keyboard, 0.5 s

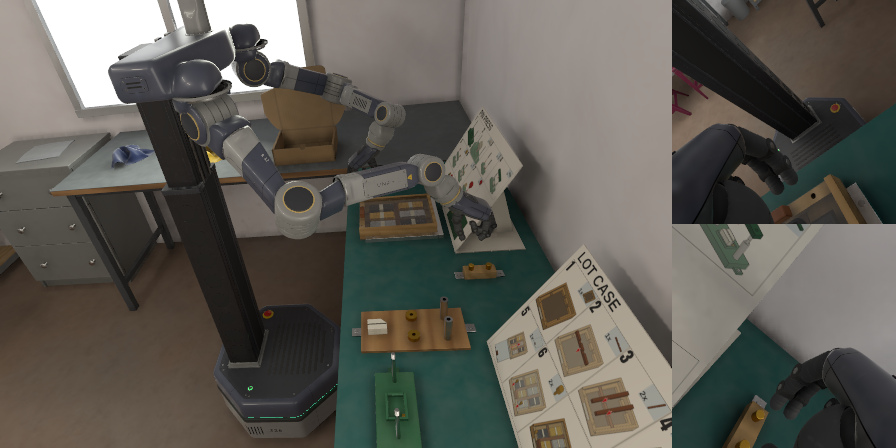R 264 654 853, 3 100 0, 100 -3 2, 28, tips 15 24 125, 24 68 126, 6 68 125, -10 40 66, -21 39 59. L 18 666 1193, 12 99 -3, 99 -13 -5, 28, tips 15 -26 124, 24 -68 125, 6 -69 125, -10 -40 61, -21 -40 56. Base. Camera 782, -7 56 82, 99 12 0

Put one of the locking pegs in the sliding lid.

R> d41 f38 s8 e4 x5 thumb 0 1 1 index 0 3 1 middle 0 3 1 ring -1 0 2 little 0 0 2 L> d34 r14 w105 i1 j5 index 0 1 0 ring 0 0 4 little 0 0 1
